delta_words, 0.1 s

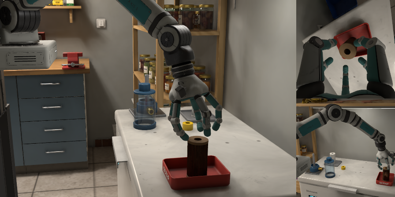R 131 307 908, 24 95 -17, -34 25 91, 79, tips 0 -49 146, 45 -15 146, 28 38 147, -28 38 146, -45 -14 146. Base. Camera 445, 0 23 97, 100 0 0

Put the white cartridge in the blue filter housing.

R right 4 up 15 away 29 ccw 2 open 2t500500500i501500500m501501500r499501500l499500500 B500500500
